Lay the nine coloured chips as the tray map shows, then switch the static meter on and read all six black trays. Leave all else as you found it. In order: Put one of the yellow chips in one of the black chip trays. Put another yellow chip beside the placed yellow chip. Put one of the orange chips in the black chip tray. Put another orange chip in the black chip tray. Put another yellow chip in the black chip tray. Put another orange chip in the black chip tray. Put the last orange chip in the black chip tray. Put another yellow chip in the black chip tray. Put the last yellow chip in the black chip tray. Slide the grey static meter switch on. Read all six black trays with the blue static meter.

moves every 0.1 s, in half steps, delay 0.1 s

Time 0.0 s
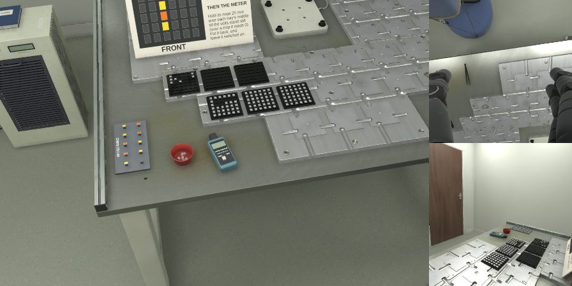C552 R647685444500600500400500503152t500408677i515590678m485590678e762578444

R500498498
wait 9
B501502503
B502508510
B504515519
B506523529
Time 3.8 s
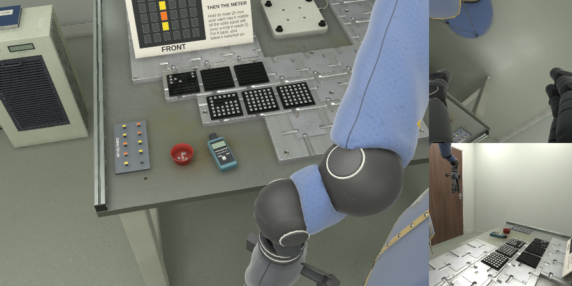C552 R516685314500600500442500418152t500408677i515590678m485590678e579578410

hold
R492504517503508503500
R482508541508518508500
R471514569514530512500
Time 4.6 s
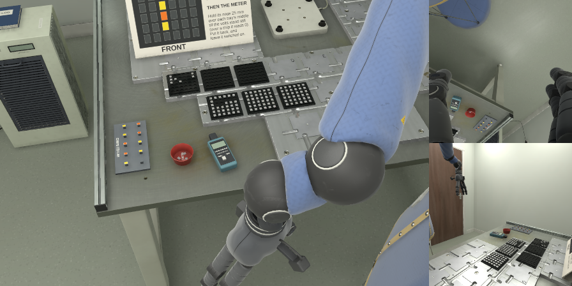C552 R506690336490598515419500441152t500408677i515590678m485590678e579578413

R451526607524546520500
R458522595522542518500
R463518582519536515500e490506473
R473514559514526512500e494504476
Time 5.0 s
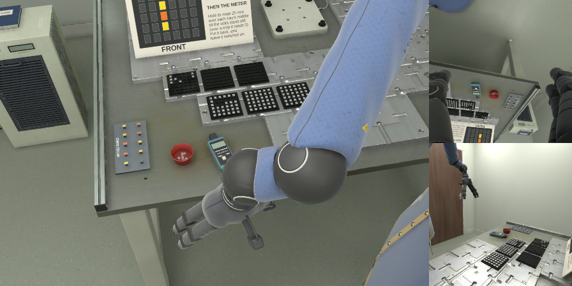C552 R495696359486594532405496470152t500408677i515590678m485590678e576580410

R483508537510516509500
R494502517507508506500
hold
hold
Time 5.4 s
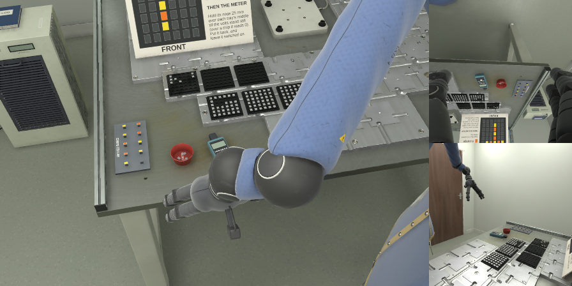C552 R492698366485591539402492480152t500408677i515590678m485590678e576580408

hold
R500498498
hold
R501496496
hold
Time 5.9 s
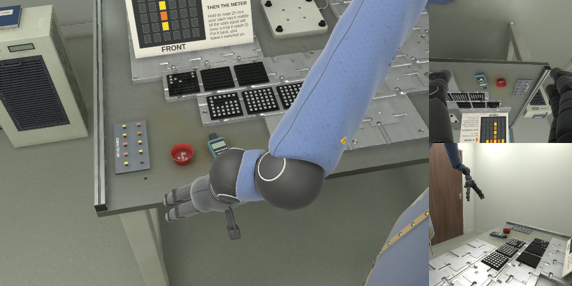C552 R492697366485591539402492480152t500408677i515590678m485590678e576580408

hold
hold
R488506516499492498500t500508500i500492500m500492500
R470514538498480493500t500512500i500488500m500488500
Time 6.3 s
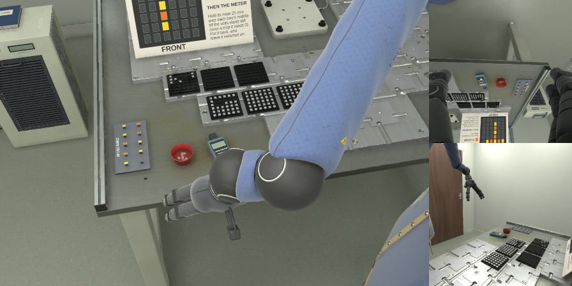C552 R491697366485591539402492480152t500408677i515590678m485590678e576580409

R448526568496468491500t500511500i500489500m500489500e482516564
R433534587495460488500t500509499i500490499m500490499e481520578
R425538597493454488500t500507500i500489500m500489500e479524585
R422538598493450488500t500506500i500489500m500489500e479528587
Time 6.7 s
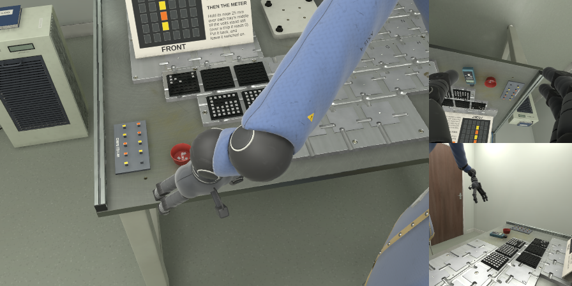C552 R479704381484593532410499457129t500423677i515574678m485574678e571584423

R422538600493450488500t500506500i500488500m500488500e478532583
R422540600493450488500t500507500i500489500m500489500e474536574
R420538600493450488500t500507500i500489500m500489500e472538565
R420540600493450488500t500508500i500489500m500489500e468542556
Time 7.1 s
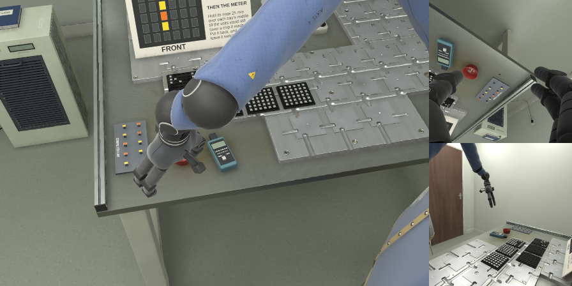C552 R462713402484596521432505427107t500431677i515561678m485561678e566591438

R420538600494450490500t500509500i500488500m500488500e464546547
R417540601494450490500t500509499i500488496m500488496e458550537
R418538599495450488500t500509500i500488491m500488491e446566542
R418538599495450488500t500509499i500488484m500488484e433588554
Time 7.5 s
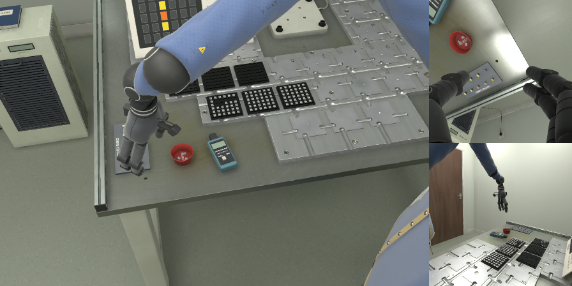C552 R445721423488599511463506407082t500441677i515546676m485546676e557602446

R417542601493452488500t500509500i500489486m500489486
R418542599493452488500t500512493i500490491m500490491
R425534587496456491500t500512488i500490496m500489496e427586488
R437528573498462493500t500512484i500490499m500490499e427594488
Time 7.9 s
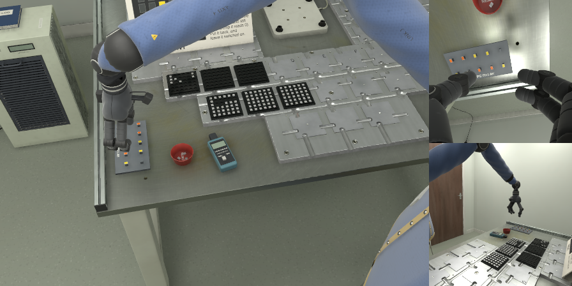C552 R427730445496600502498502400054t500454673i515531661m485531661e543620449

R454522555499472496500t500512488i500488500m500488500e439584489
R469514534501480496500t500509493i500494500m500495500e456564485
R486502513t500507498i500495500m500495500
R498498501502498500500t500505500i500496500m500496500
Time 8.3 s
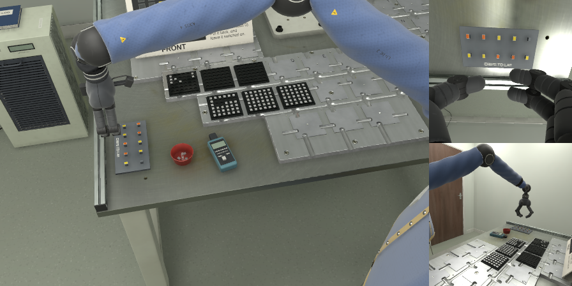C552 R418735455500600500517500401028t500469658i515520660m485520660e534631447

Rt500505501
Rt500507500
Rt500506500
Rt500506500
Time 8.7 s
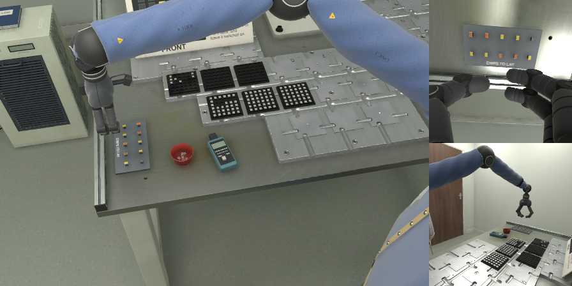C552 R418735455500600500517500401019t500475659i515517660m485517660e534631447

Rt500505500
Rt500501499i500499499m500499499
Rt500502500i500500499m500500499
Ri500501500m500501500
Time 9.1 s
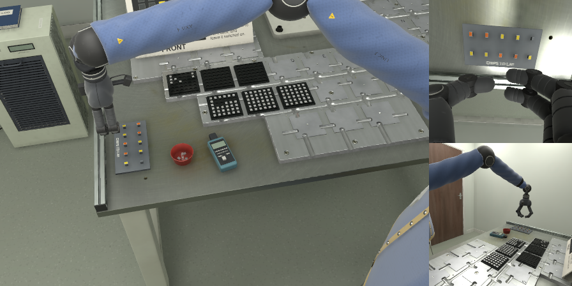C552 R418735455500600500517500401013t500481659i515517660m485517660e534631447

Ri500501500m500501500
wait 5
R501510513500502500500e487528509
R501524529500508500500e484546525
R502540550500516500500e480564538
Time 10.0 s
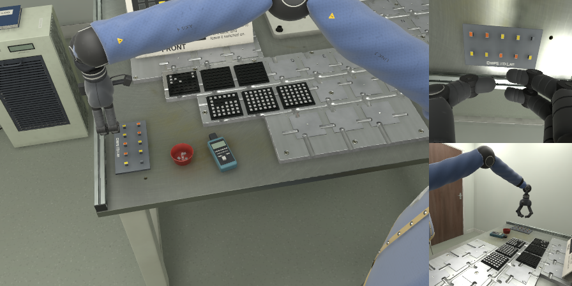C552 R418736457500600500516500401013t500481659i515517660m485517660e533635450

R501548562500524500500e482568541
R503554563500528500500
R503554554502526500500
R504544536502518500500
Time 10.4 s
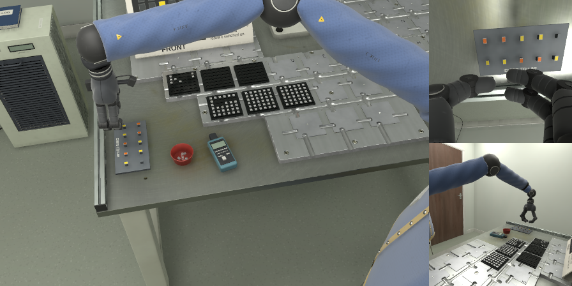C552 R418747470500600499498499400013t500481659i515517660m485517660e531646459

R501532521502510500500
R501522506500504500500
R502516500
R502508499
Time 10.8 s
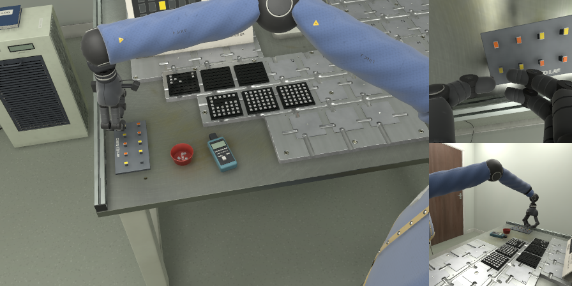C552 R418755475500600500492500400013t500481659i515517660m485517660e531650462

hold
hold
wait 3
R501506496
R503512495
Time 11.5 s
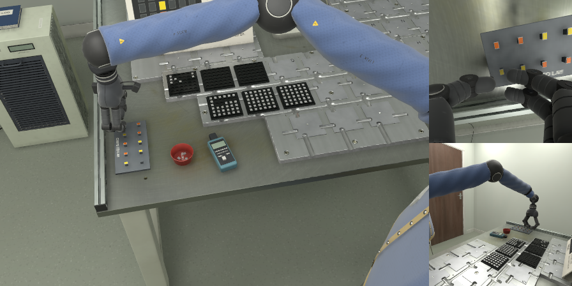C552 R418756475500600500492500400013t500481659i515517660m485517660e531651462

R503514495e489532503
R503510497e485534501
R500508498
R500504498
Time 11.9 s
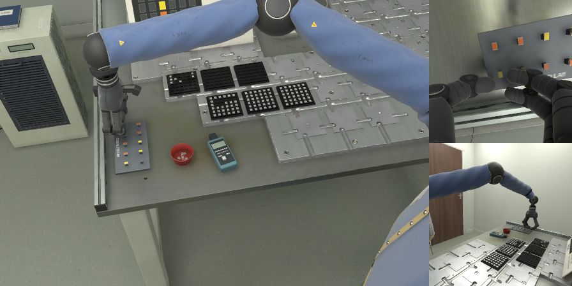C552 R419759474500600500492500400013t500481659i515517660m485517660e530654464

R502500499
hold
hold
hold
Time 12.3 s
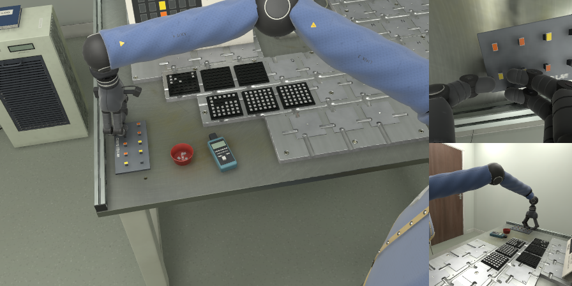C552 R419759475500600500492500400013t500481659i515517660m485517660e530654464

R501498496
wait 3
Rt500505500i500496501m500495501
hold
Rt500505500i500495500m500495500
Rt500504500i500494500m500494500
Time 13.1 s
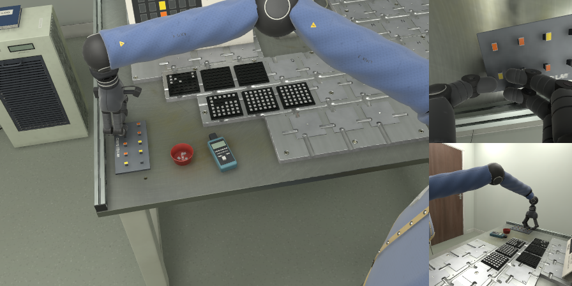C552 R419759474500600500492500400005t500486659i515514661m485513661e530654464

Rt500504500i500494500m500494500
Rt500504500i500495500m500495500
Rt500500499i500499499m500499499
hold
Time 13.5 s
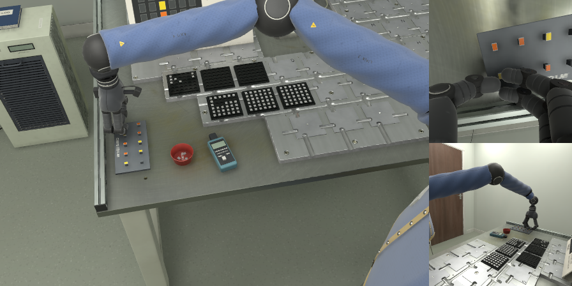C552 R419759474500600500492500400000t500489660i515510661m485507660e530654464

Ri500498498
Rt500502499i500497499m500499500
hold
R502494499
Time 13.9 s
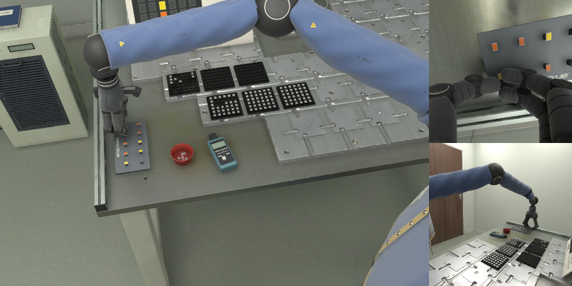C552 R419759474500600500492500400000t500488659i515510661m485507660e530654464

R502486499
R506474501
R513462507
R519460515500506500500
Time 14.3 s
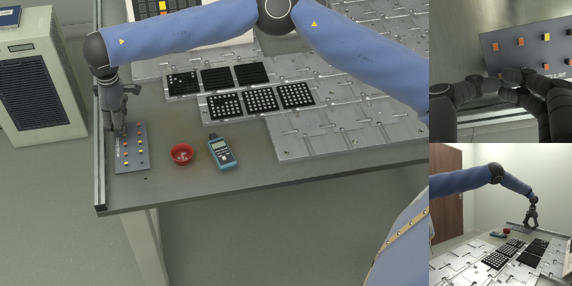C552 R420755476500600500492500400000t500488659i515510661m485507660e532651465

R524468518500516500500
R536480529500528498500
R552488548500542498500
R566492559500552500500
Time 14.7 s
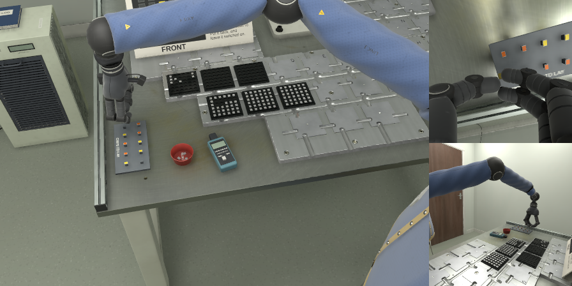C552 R425750481500600500477500403000t500488659i515510661m485507660e538648474

R574494566500558500500e558498584
R576496568500560498500e558500576
R576496568500560498500e558492566
R574496568498560500500e559490562
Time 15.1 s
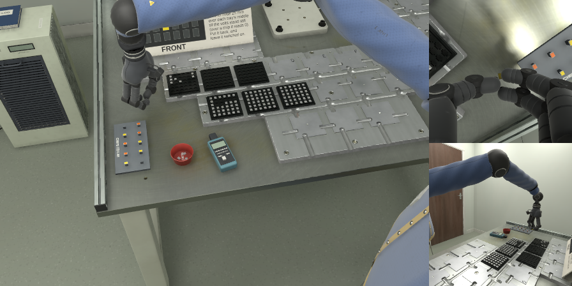C552 R443750498500600501434500425000t500488659i515510661m485507660e552645492

R574496568498560500500
R576498568500560498500e560502558
R576498568500560498500e560494550
R574496568500560498500e560498548
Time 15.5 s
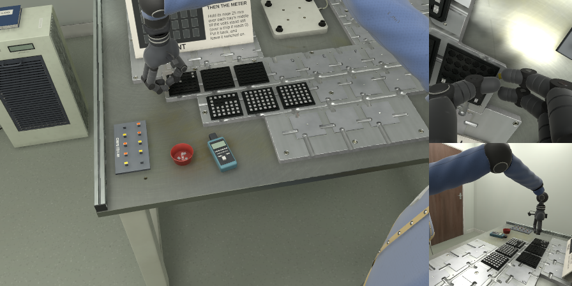C552 R456750511500600500411500455000t500488659i515510661m485507660e567643505

R574496568500558500500e561512554
R569498562500554500500e555518551
R555498551500544500500e543512535
R542498537500532498500e527494515
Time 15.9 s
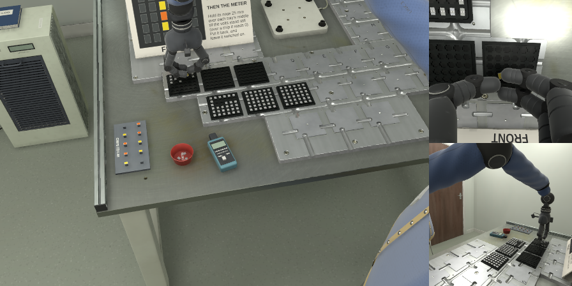C552 R471750525499600500400499495000t500488659i515510661m485507660e581644516

R533500527500520498500e517488504
R529504524500510498500
R531514526
R525520523
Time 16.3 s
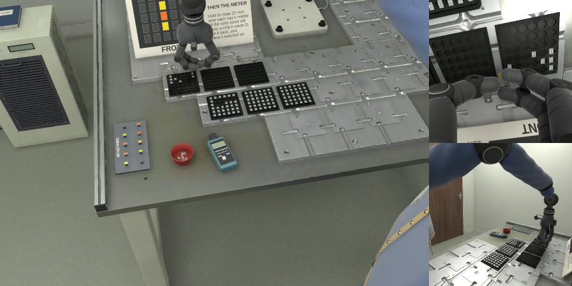C552 R478751532500600500400500508000t500488659i515510661m485507660e586643518

R516520512
R506510501
R501502496
hold
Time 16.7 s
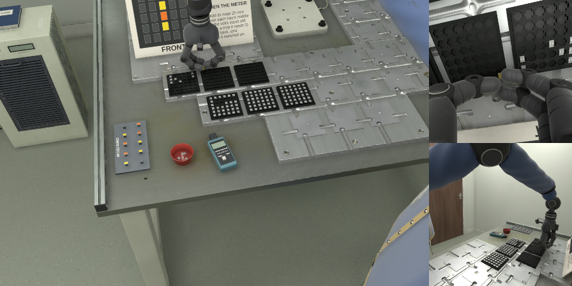C552 R481755535500600500400500508000t500488659i515510661m485507660e587644520

hold
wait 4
R499496496
hold
hold
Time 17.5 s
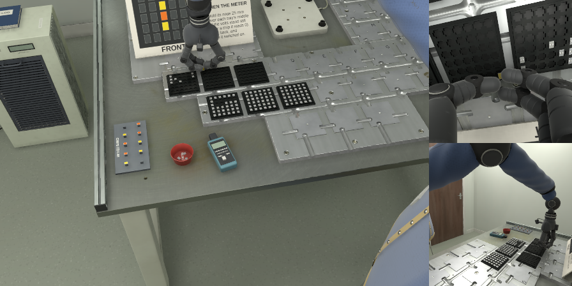C552 R481755534500600500400500508000t500488659i515510661m485507660e587644519

hold
R504500499
R506504499
R504506499
R502504499
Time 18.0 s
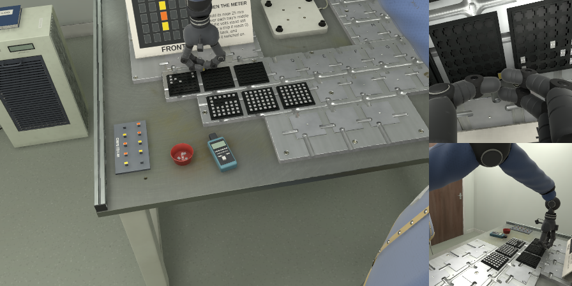C552 R481756535500600500400500508000t500488659i515510661m485507660e588645520

R503504497
R503502497
hold
hold
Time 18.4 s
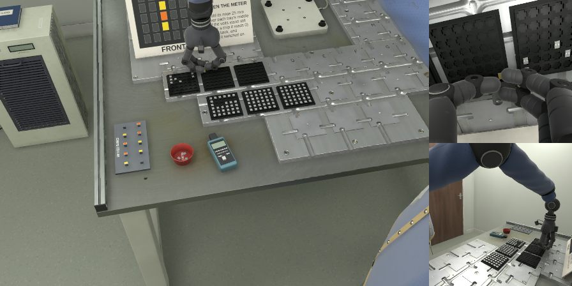C552 R482757535500600500400500508000t500488659i515510661m485507660e588646521

hold
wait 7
R499498498
hold
R501498496
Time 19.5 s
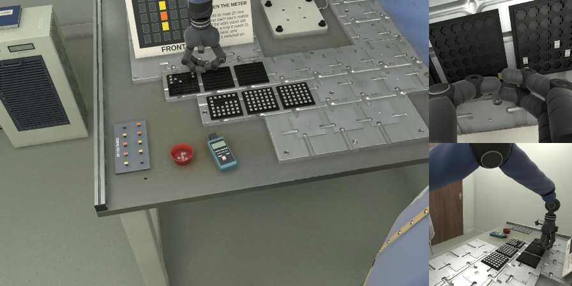C552 R481757535500600500400500508000t500488659i515510661m485507660e588646520

hold
hold
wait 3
Rt500501500i500498499
Rt500499500i500499500
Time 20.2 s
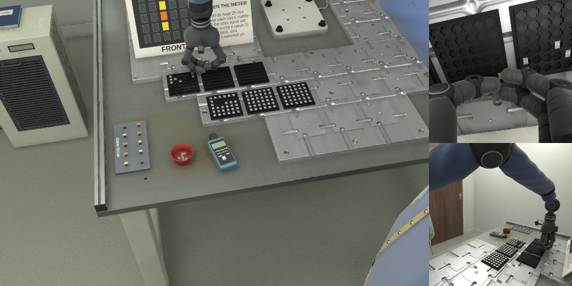C552 R482757535500600500400500508000t500488659i515510661m485507660e588646521

R500496498t500498500i500502500m500502500
Rt500497500i500503500m500503500
Rt500494500i500507500m500509500
Ri500506499
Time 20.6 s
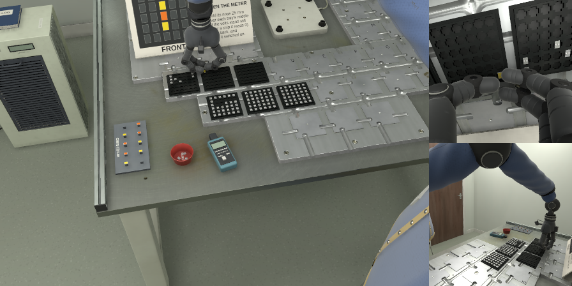C552 R482757535500600500400500508001t500486659i515512661m485509660e588646521

Rm500507500
hold
hold
hold
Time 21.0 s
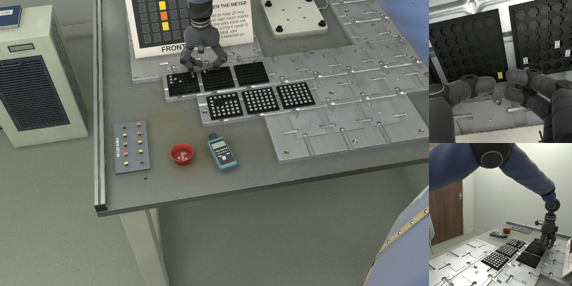C552 R482757535500600500400500508013t500482659i515517660m485517660e588646521

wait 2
R499490498
R496484499500498500500
R492486498500490500500
R490494500500480500500e482498489
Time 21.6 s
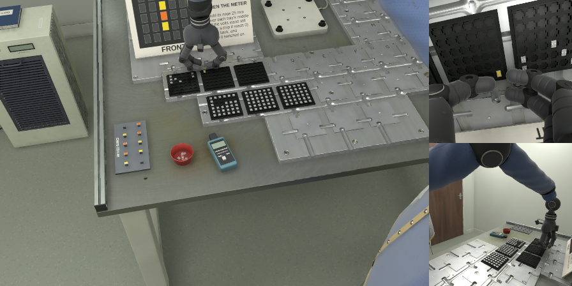C552 R481756535500600500400500505013t500482659i515517660m485517660e587645520

R485496501500474500500e481498487
R485496502501472502500e481496487
R489498501502478500500e482502489
R492500498500486500500e483506494
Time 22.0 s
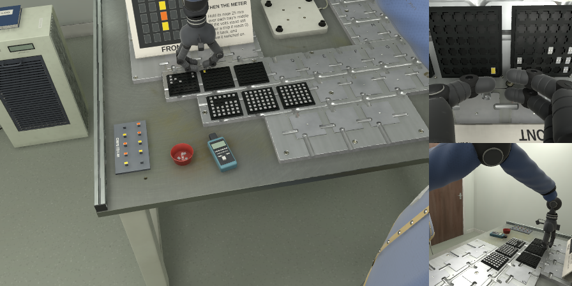C552 R478756536500600500401500486013t500482659i515517660m485517660e584643517

R495504497500494500500
R499508498
R500506498
hold
